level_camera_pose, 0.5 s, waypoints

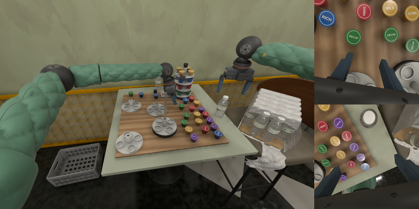R 377 327 557, 0 100 0, 99 0 -14, 110. L 117 459 672, 34 94 -6, -15 -1 -99, 55. Base. Camera 569, 0 59 81, 100 0 0
R594582389500600500599500486110 L529615418534594494485499401055 B500500500

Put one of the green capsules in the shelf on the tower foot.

L543618426524597496485500401055
